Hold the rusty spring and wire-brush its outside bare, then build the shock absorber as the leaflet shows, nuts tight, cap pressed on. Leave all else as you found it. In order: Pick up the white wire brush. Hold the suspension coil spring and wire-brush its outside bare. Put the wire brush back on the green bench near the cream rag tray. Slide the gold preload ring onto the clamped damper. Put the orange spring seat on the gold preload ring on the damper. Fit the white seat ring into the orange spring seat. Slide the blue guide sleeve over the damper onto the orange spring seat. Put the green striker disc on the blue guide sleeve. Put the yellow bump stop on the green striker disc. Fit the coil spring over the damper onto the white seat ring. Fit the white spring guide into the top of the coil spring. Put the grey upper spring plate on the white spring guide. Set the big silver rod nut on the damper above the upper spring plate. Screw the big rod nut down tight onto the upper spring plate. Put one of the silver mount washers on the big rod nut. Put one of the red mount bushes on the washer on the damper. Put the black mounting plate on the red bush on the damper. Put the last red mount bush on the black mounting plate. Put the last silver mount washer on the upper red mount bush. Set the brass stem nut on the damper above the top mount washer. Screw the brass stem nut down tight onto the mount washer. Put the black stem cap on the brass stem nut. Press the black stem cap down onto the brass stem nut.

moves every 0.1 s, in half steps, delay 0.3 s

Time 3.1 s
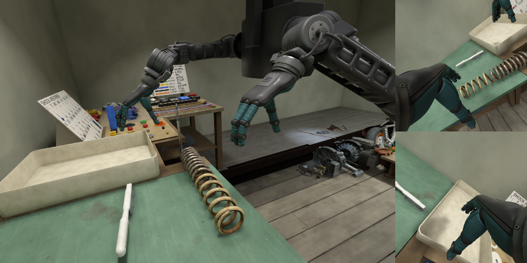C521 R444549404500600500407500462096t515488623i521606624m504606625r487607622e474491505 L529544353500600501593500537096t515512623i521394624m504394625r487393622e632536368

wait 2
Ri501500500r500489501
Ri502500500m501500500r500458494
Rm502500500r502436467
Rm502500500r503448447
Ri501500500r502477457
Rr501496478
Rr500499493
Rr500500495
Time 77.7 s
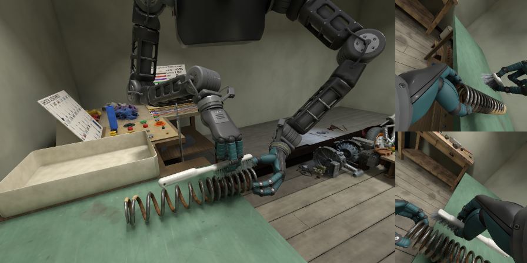C521 R512562350501600496532496405012t516531625i524558626m506559625r490543556e439527438 L530582366404517477473465590055t516489624i521422625m504417625r487419621e627502413

R408508489500502500500t501506499
R397510489t501505499i499497499e421466513
R397508489500502500500t500504499m500498499r500499501
R397508486500502500500t500504499i500498499m500499499r500499502
R398510488500502500500t500503499i500499499r500499503
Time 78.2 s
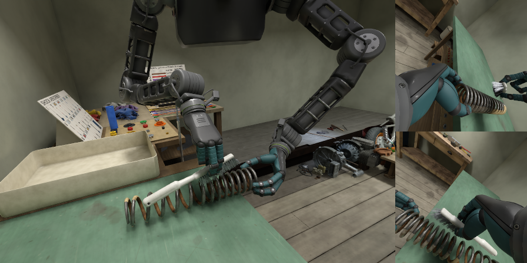C521 R496564348501600496532496405011t515532625i524558626m506559626r490543557e425522441 L530582366404517477473465590055t516489624i521422625m504417625r487419621e627502413

R403512489r500499503 Lt501482498
R412516491500502500500t501504499r500499503
R442522492t501508498i500497500m500497499
R470528495t501512496i499495498m500495498r500501499
R480522494t500514496i499493498m499494498r500500497
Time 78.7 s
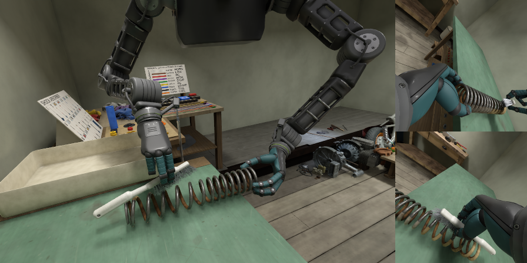C521 R469566346501600496531496405012t515531625i524558625m506559625r490541561e407510445 L530582366404517477473465590055t516489624i521422625m504417625r487419621e627502413

R472510491t500512497r500500497
R452504485t499512497i498490497r500501497
R439502481t499511497r500501498
R451500484t499503499i499496499m500497499r500501498
R469498488t500498500i500499500m501500500r500501498
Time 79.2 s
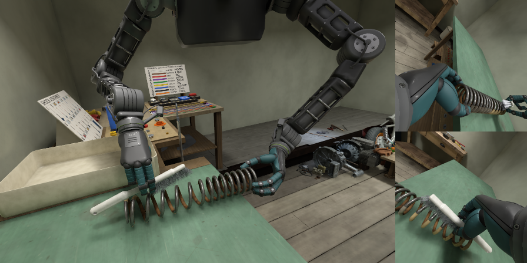C521 R460571344502600496530496405005t516537623i524558625m506556625r490541559e404507445 L530582365404517477473465590055t515489624i522422625m504417625r487419621e627502413

R496498499t501498501i500500501m501501501r500501500
R520500506t500498501r500500501
R545502515t500498501i500501500r500499503 Lt503482498
R559500518r500498503
R551498515i501500500r500499504
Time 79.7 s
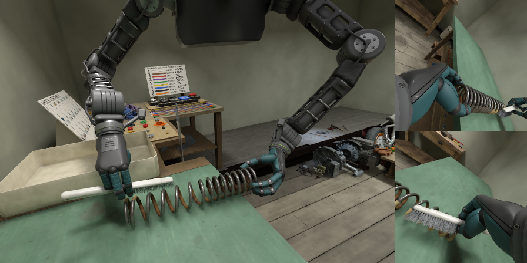C521 R451571341501600496530496405000t515540623i523553625m506553624r490543557e401504444 L530582365404517477473465590055t515489624i522422625m504417625r487419621e627502413

R534498509t500499501r500499503
R506498500m500501501r500500503
R482498493
R455500485m500500501r500500502
R441500482m500499500
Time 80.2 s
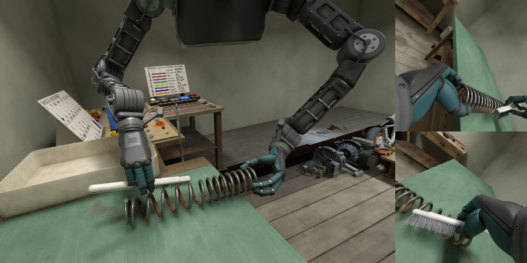C521 R462571345501600496530496405001t515537624i524554625m506554624r490541561e406509445 L530582365404517477473465590055t516489624i522422625m504417625r487419621e627502413

R448500484
R466500488
R496500499r500500501
R520500506
R545500515
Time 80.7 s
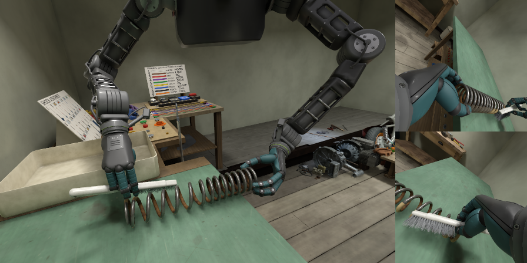C521 R451571341501600496530496405003t515536625i524554625m506554625r490541564e400503443 L530582366404517477472465589055t516489624i522422625m504417625r487419621e627502413

R559498518
R551498515
R534496509
R514482503
R511470500
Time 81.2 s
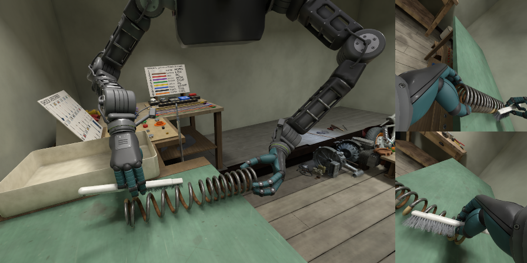C521 R460571344501600496530496405003t515536625i524554625m506554625r490541564e406509445 L530582366404517477472465589055t516489624i521422625m504417625r487419621e627502413

R537470503 Lt501482498
R573478506
R597488511
R603490511
R605492512
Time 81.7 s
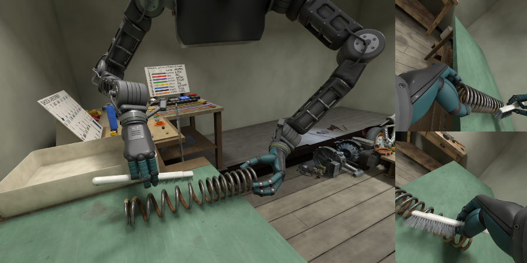C521 R468566345501600496530496405003t515536625i524554625m506554625r490541564e410513444 L530582366404517477472465589055t516489624i522422625m504417625r487419621e627502413

R605492512
R604492515
R599492512
R579494509
R556496509
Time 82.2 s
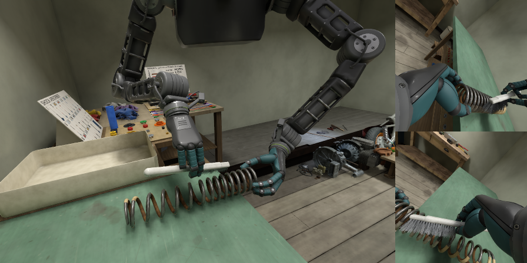C521 R496563349501600496530496405003t514536625i524554625m506554625r490541565e430524441 L530582365404517477472465589055t515489624i521422625m504417625r487419621e627502413

R527498505
Rt502502499
hold
hold
hold
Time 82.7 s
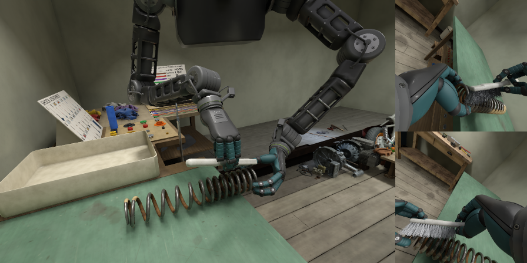C521 R512562351501600496530496405004t514535625i524554625m506554625r490541565e440527440 L530582365404517477472465589055t515489624i522422625m504417625r488419621e627502413

hold
R480500497e480494497
R458502494
R431506489i499498500
R411510486
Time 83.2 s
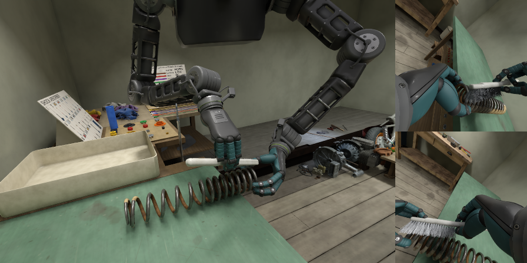C521 R512562351501600496530496405003t515536624i524555625m506554625r490541565e438527439 L530582365404517477472465589055t515489624i522422625m504417625r488419621e627502413

R398510485500498500500
R396510485
R398510485
R400510486t500501500
R404512485
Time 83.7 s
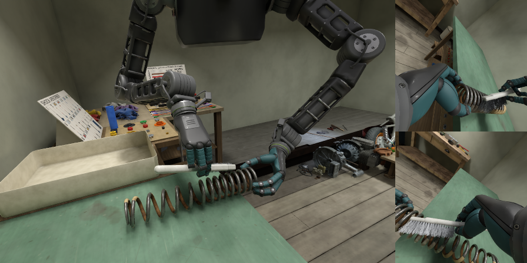C521 R490564348501600496531496405003t515536624i524554626m506554625r490541565e420520442 L530582365404517477472465589055t515489624i522422625m504417625r488419621e627502413

R415514488
R445522492
R473528495
R484520496
R477506491
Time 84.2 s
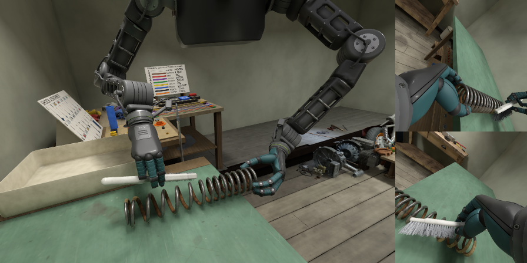C521 R467567344501600496531496405004t515535625i524554626m506554625r490541565e407510444 L530582365404517477472465589055t515489624i522422625m504417625r488419621e627502413

R456502484
R442502481
R449500482
R469500488
R496498499
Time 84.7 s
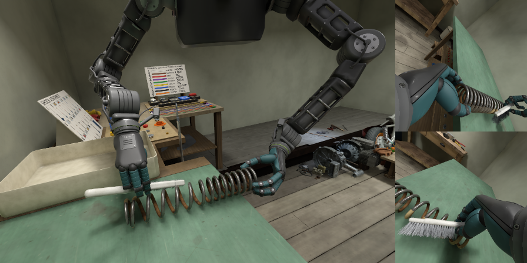C521 R457571342501600496531496405003t515535625i524554626m506554625r490541565e402505443 L530582365404517477472465589055t515489624i522422625m504417625r488419621e627502413

R520498506
R545498515
R558498519
R551498515
R531498509
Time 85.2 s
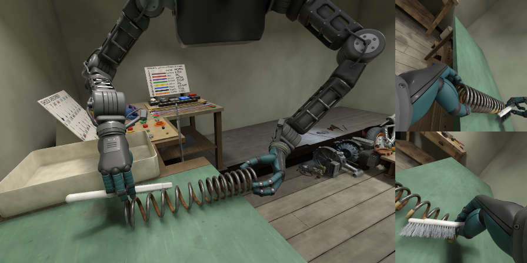C521 R454571341501600496531496405003t515535625i524554626m506554625r490541565e403506443 L530582365404517477472465589055t515489624i522422625m504417625r488419621e627502413

R504498501
R480502494
R456502487
R442500481
R449500482
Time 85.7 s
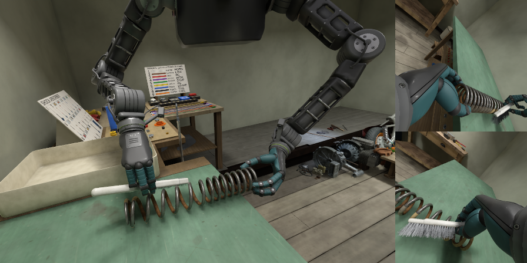C521 R463571344501600496531496405003t515535625i524554626m506554625r490541565e406509444 L530582365404517477472465589055t515489624i522422625m504417625r488419621e627502413

R469500488
R496500496
R518498504
R545498515
R558498519
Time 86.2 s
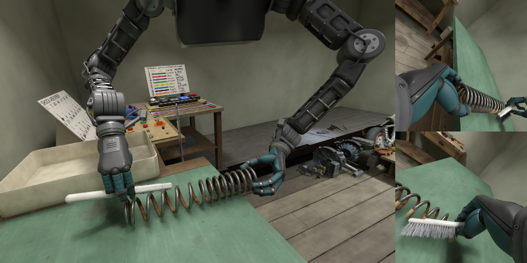C521 R451571340501600496531496405003t515535625i524554626m506554625r490541565e400504442 L530582365404517477472465589055t515489624i522422625m504417625r488419621e627502413

R551498518
R532496510
R516482504
R511470500
R537470503
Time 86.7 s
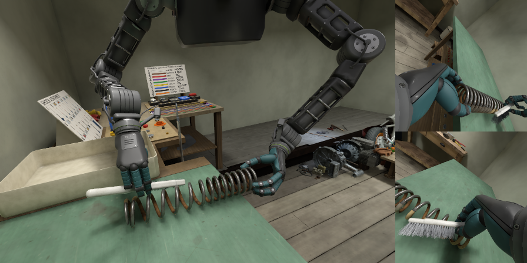C521 R462571344501600496531496405004t515535625i524554626m506554625r490541565e406509444 L530582365404517477472465589055t515489624i522422625m504417625r488419621e627502413

R571478509
R596486512
R603490514
R606490514500498500500
R606492514
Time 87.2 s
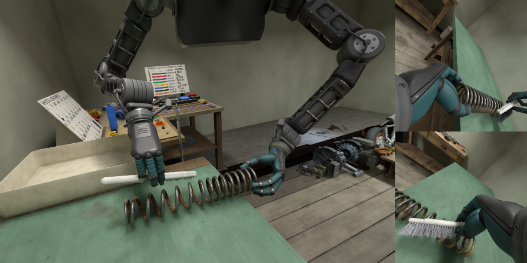C521 R474565345501600496531496405003t515535625i524554626m506554625r490541565e413515443 L530582365404517477472465589055t515489624i522422625m504417625r488419621e627502413

R604492515
R600492514e569530482
R580494511
R554494506
R525498503
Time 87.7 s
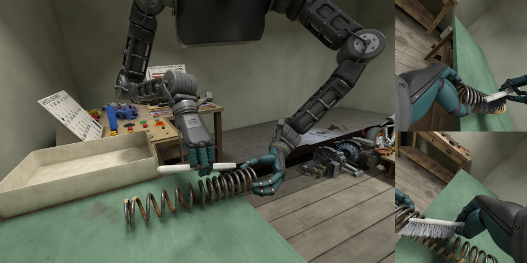C521 R502563349501600496531496405003t515535625i524554626m506554625r490541565e433525439 L530582365404517477472465589055t515489624i522422625m504417625r488419621e627502413

R507500501
hold
hold
R503500494 L500500497504500501500
R504500490 L501500496508500503500
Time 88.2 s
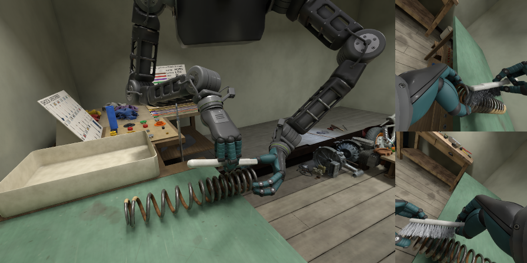C521 R512562350501600496531496405004t514535625i524554626m506554625r490541565e439527438 L530582365404517477472465589055t515489624i522422625m504417625r488419621e627502413

R503498492 L503500494514500506500
L503502492518500507500
L501502493517500506500
L501500496513500504500
L501500499
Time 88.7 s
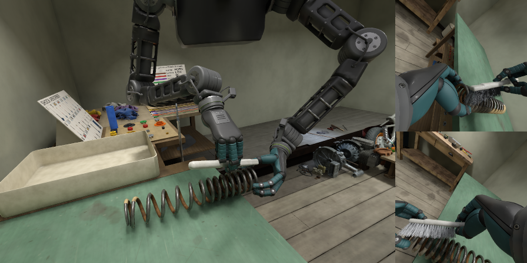C521 R513562349501600496531496405004t514535625i524554626m506554625r490541565e439527437 L530582365404515479474457587055t516489624i522422625m504417625r488419621e628501412

R500500500
hold
hold
R482502496
R458504494
R429506491
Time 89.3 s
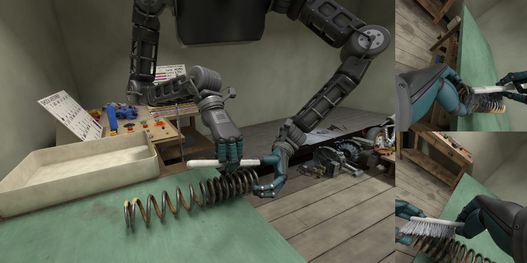C521 R513562349501600496531496405004t515535625i524554626m506554625r490541565e439527437 L531583364403514480475450583055t516489624i521422625m504417625r488419621e629500412

R410508488
R398510485
R396510485
R397508486 Lt499482499m500508499
R397510486
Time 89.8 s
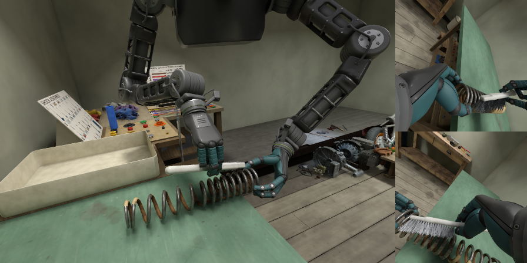C521 R496564347501600496531496405004t515535625i524554626m506554625r490541565e425522440 L531583364403514480475450583055t516489624i521422625m504417625r488419621e629500412

R403512486
R415516488
R446524491
R476528495
R483520497
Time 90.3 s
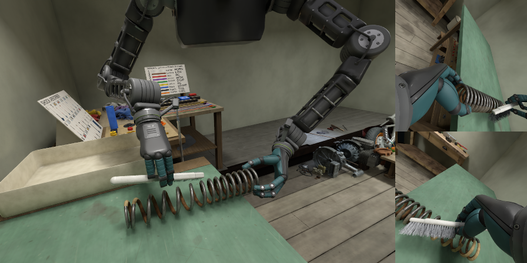C521 R469567343501600496532496405004t515535625i524554626m506554625r490541565e408511443 L531582364403514480476450583055t516489625i521422625m504417625r488419621e629500412

R473508493
R456502484
R445502481
R451500484
R468500490
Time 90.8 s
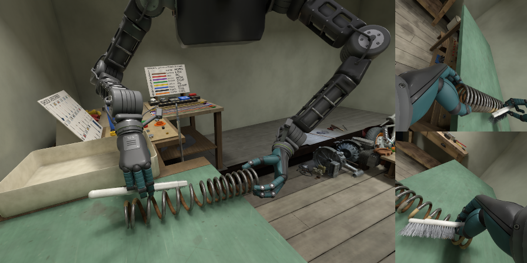C521 R460571341501600496532496405004t515535625i524554626m506554625r490541565e404508442 L531582364403514480476450583055t516489625i522422625m504417625r487419621e629500412

R496500499
R520500506
R545498515
R558498519
R551498518 Lt498483498r501503500
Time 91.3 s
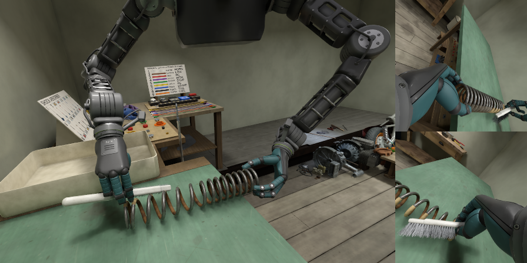C521 R452572339501600496532496405004t515535625i524554626m506554625r490541565e402505441 L531582364403514480475450583055t516489625i522422625m504417625r488419621e629500412

R532498510
R504500501
R482500493
R455500485
R442502481
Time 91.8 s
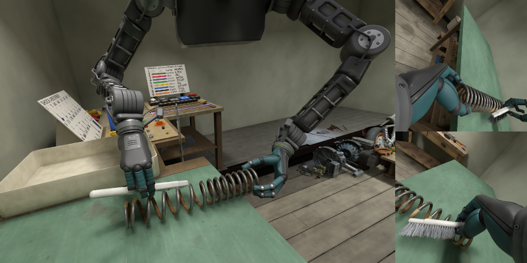C521 R463571342501600496531496405004t515535625i524554626m506554625r490541565e407510443 L531582364403514480475450583055t516489625i522422625m504417625r488419621e629500412

R449500482
R469500488
R496500499
R520500509
R544498516
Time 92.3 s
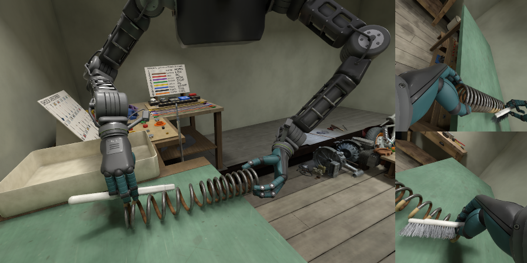C521 R453572339501600496532496405004t515535625i524554626m506554625r490541565e402505441 L531582364403514480475450583055t516489625i522422625m504417625r488419621e629500412

R558498519
R551498515
R535494510
R514482506
R510470502
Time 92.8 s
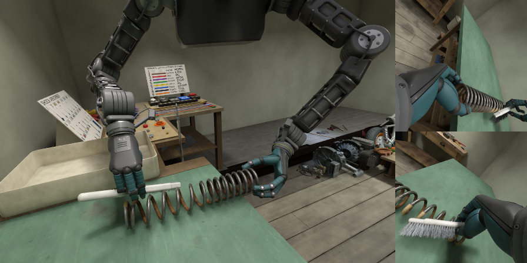C521 R461571341501600496532496405004t515535625i524554626m506554625r490541565e406509443 L531582364403514480475450583055t516489625i522422625m504417625r488419621e629500412

R535470505
R571478509
R596486512
R603490514
R607490515e568540484
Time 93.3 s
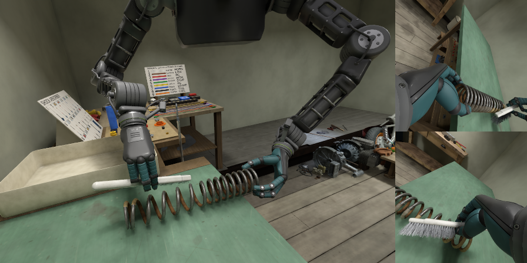C521 R469566343501600496531496405004t515535625i524554626m506554625r490541565e410513442 L530582364403514480475450583055t516489625i522422625m504417625r488419621e629500412

R606492517
R604492515
R602492515
R580492511
R555496508
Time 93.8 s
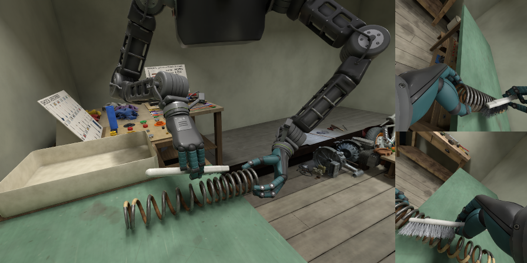C521 R497563347501600496531496405004t515535625i524554626m506554625r490541565e429524438 L531582364403514480475450583055t516489625i522422625m504417625r488419621e629500412

R530500507t504502500r500499500
hold
Lt503481498i499504499m501507498r500503500
hold
R500504506 Lt504481499
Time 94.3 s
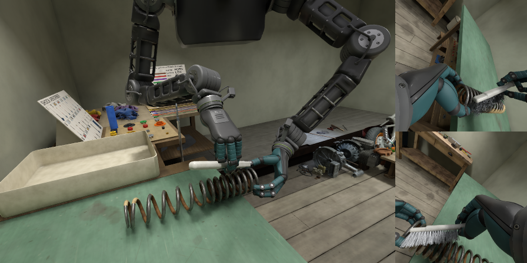C521 R512561348500600495532495405003t507535624i523553626m507555626r490541565e439527436 L531582364403514480476451583055t512490624i522423625m504417625r488419621e629500412

R484506504
R462508501 Lt505481498
R431512495
R405512489
R394510486
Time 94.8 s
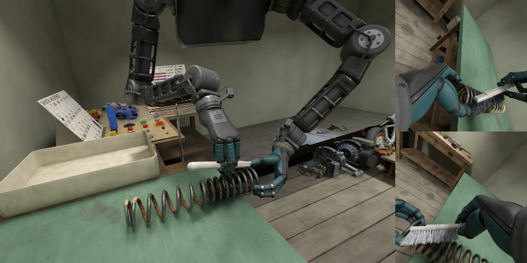C521 R509562348501600496532496405004t511536624i524554626m507555626r490540565e436526437 L531583364403514480476450583055t514490625i522422625m505417625r487420622e629500412

R394508486 Lt499483498i499506500m500509499
R396508485
R397510486
R404514488
R417516489
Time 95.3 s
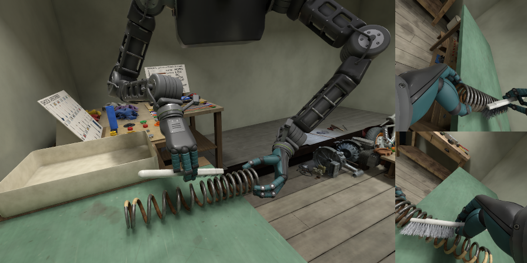C521 R482565345501600496532496405004t514535625i524554626m506554625r490540565e417517441 L531583364403514480476450583054t516489624i521421625m504417625r487419622e629500412

R448524492
R476530495
R484522496
R475508491
R455500485
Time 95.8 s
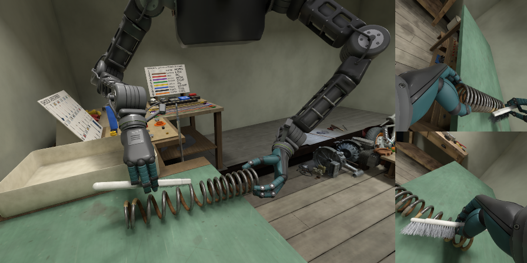C521 R464571343501600496532496405004t514535625i524554626m506554625r490540565e407510443 L531582364403514480475450583054t516488624i521421625m504417625r487419622e629500412

R442502481
R451502484
R469500488
R493502499
R520500506
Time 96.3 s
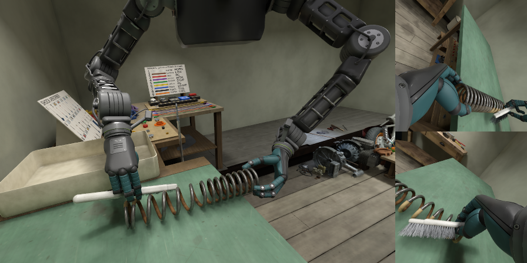C521 R453572339502600496532495405004t515535625i524554626m506554625r490540565e401505441 L531582364403514480475450583054t516488624i521421625m504417625r487419622e629500412

R545498515
R559498520
R551498518 Lt498483498
R532498510e511512500
R503498500
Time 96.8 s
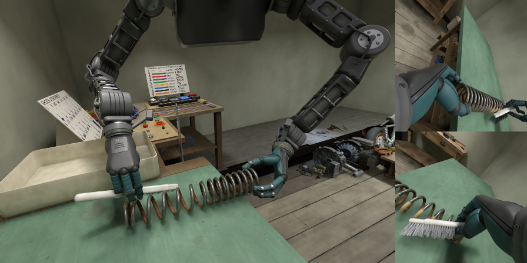C521 R458572341501600496532496405004t515535625i524554626m506554625r490540565e403506442 L531583364403514480475450583054t516488624i521421625m504417625r487419622e629500412

R480498491
R458502485
R444504482
R448502484
R468500490
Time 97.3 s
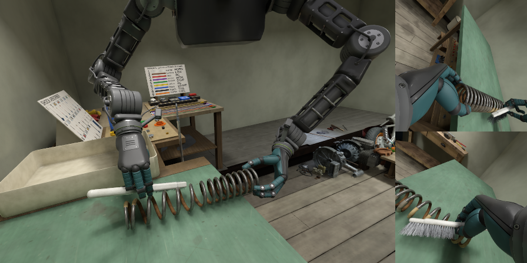C521 R461571341501600496532496405004t515535625i524554626m506554625r490540565e405508442 L531582364403514480475450583054t516488624i521421625m504417625r487419622e629500412

R493502499
R520500506
R545498515
R558498519
R549498516
